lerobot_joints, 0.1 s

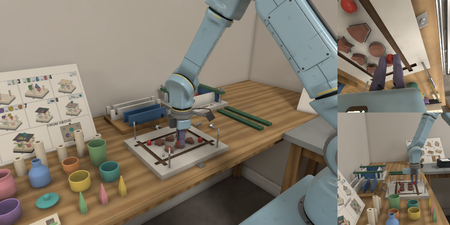R joints -5 35 10 118 -20 33 -57, 494 99 861, -1 0 -100, -95 30 1, 14. Torso joints 498. Camera -42 525 1251, 75 -53 -39, -58 -82 -1
{"j1.pos": -5.0, "j2.pos": 34.9, "j3.pos": 10.2, "j4.pos": 117.8, "j5.pos": -20.4, "j6.pos": 33.2, "j7.pos": -57.0, "grip.pos": 20, "t1.pos": 497.9}

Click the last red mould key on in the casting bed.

{"j1.pos": -10.8, "j2.pos": 36.4, "j3.pos": 10.6, "j4.pos": 114.6, "j5.pos": -21.1, "j6.pos": 35.3, "j7.pos": -54.1, "grip.pos": 0, "t1.pos": 497.9}
